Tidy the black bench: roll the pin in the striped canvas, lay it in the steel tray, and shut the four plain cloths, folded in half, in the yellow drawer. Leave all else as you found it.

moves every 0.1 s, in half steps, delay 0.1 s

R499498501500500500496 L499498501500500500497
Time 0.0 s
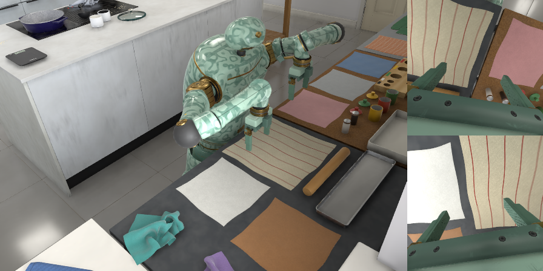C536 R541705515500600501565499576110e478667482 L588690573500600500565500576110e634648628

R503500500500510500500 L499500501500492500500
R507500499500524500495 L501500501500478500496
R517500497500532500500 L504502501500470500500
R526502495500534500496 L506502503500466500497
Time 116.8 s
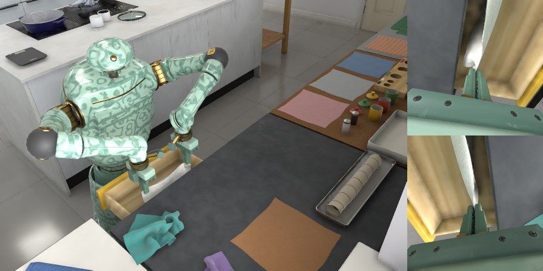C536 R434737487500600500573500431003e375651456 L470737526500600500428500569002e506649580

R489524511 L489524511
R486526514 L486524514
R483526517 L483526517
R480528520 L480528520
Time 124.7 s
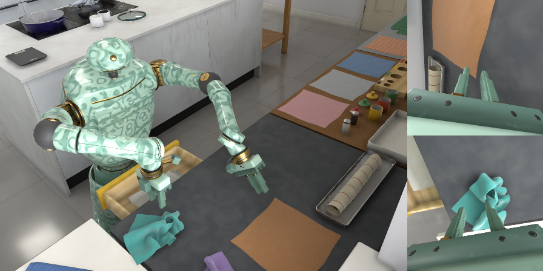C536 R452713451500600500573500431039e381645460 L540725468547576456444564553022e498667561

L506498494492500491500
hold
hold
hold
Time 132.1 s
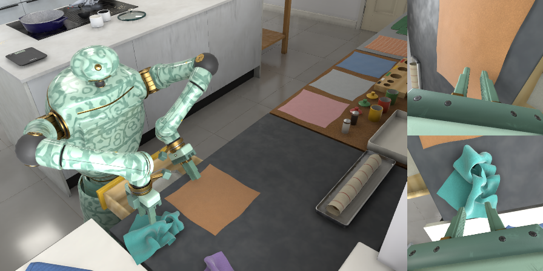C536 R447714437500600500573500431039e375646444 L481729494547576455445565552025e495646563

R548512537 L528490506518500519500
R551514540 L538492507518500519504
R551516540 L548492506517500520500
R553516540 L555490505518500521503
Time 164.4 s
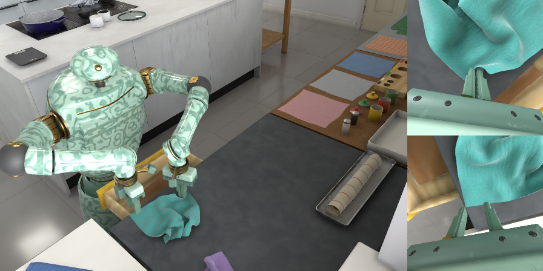C536 R430726457500600500565500424035e362650438 L468733476500600500408500540003e487661544

R500506503
R503518506
R503530509
R503534509
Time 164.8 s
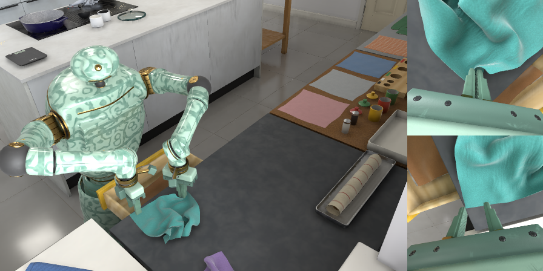C536 R430727457500600500564500423035e363651438 L468733476500600500408500540003e487661544

R501530507
R501522504
R500518503
R500514500
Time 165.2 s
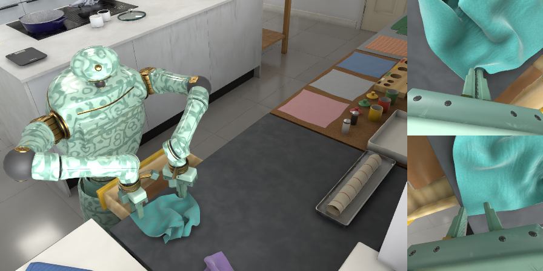C536 R431734459500600500564500423035e366654437 L468733476500600500408500540003e487661544

R500510500
R499506501
R499504501
R497502500500500500497
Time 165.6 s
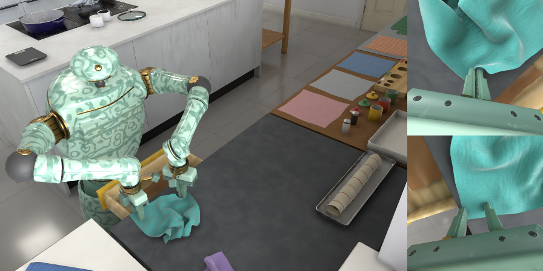C536 R431736459500600500564500423035e366655437 L468733476500600500408500540003e487661544

hold
hold
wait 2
R500502500500500500497
R500502497500500500490
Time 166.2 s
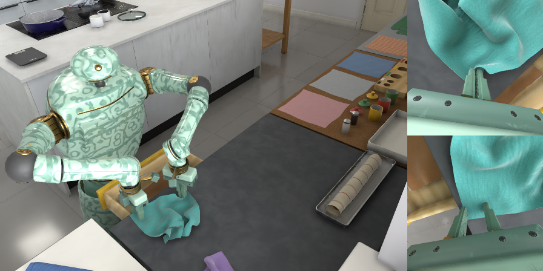C536 R431736459500600500564500423032e366655437 L468733476500600500408500540003e487661544

R501502496
R503502494500500500497
R503502494 L500498500
R501502496500500500494
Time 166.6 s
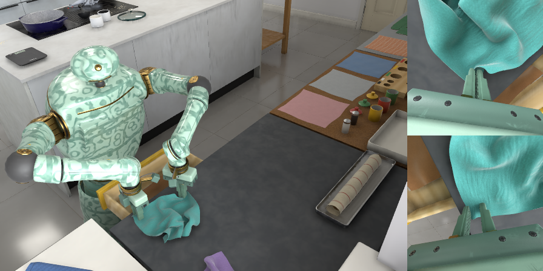C536 R432736458500600500564500423020e366656437 L468733476500600500408500540003e487661544

R503502497
R503502497500500500497
R501502496
R501502496500500500494
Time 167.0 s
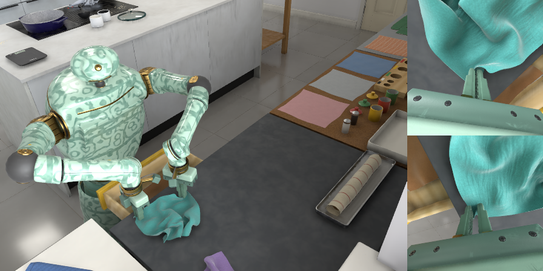C536 R432736457500600500564500423011e367656437 L468733476500600500408500540003e487661544

R503502494500500500494
R504502493
hold
hold
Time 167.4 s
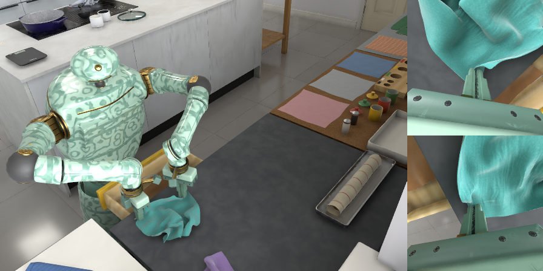C536 R433736456500600500564500423003e367656437 L468733476500600500408500540003e487661544

hold
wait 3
R504492496499496499500 L503492503499510499500
R509480492497494497500 L507482504499520496500
R514462486496492496500 L510468507497522494500
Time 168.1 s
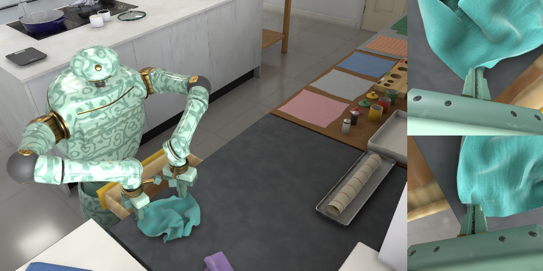C536 R434736455501600500565499424002e367656437 L468733476500600499409501542003e488660545

R520448480494492497500 L513458510496522496500
R524438476494492497500 L515450513496524496500
R527434476496492496500 L517446514497524494500
R527434473496492496500 L518444513497522494500
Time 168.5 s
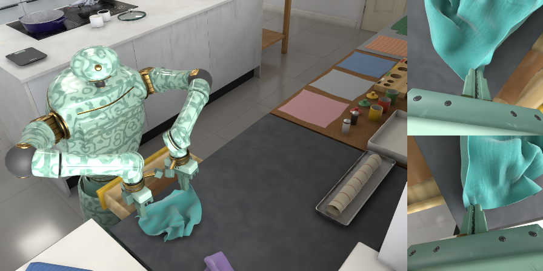C536 R438726451503600496569495428002e367651439 L471724478504600496418505557003e489655548

R526436475494494494500e507468516 L521444513497522494500
R530440476493500493500e508468517 L521450513494516491500
R534442478494504491500 L525450512489510486500
R538442488494504491500 L535450505487506484500
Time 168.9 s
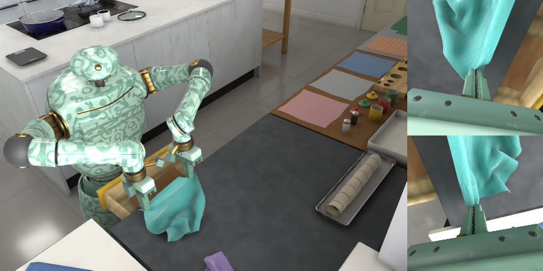C536 R444713446509599491573487433002e367644442 L476712480506600494426508567003e490647554

R541442490492502491500 L545446500487502484500
R545444495489502489500 L554442498489500486500
R548446495489502489500 L557442498490500487500
R550446493489502489500 L559444495490500487500
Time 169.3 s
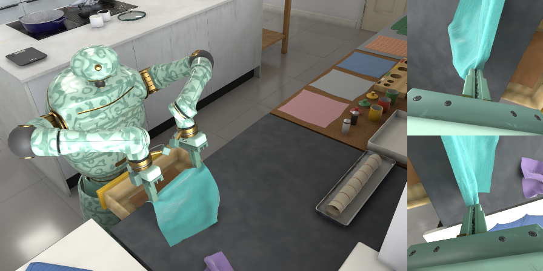C536 R453701444516598485571478433002e371640446 L485701480515598484429522567003e491642560

R550450493489500489500 L559448492490500487500
R551454492486500489500 L558452491489500486500
R550458488486500489500 L557458489489498486500
R551462484487500487500 L558462485490498487500
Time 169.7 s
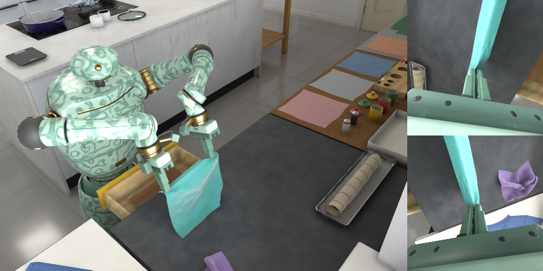C536 R464690443524594477569467435002e377636450 L497690478524594477432533565003e491638564

R554464478487502487500 L560464481489498489500
R560466472487502487500 L564466477487500487500
R564468471486500489500 L568466475489500486500
R564470468486500489500 L568468472489498486500
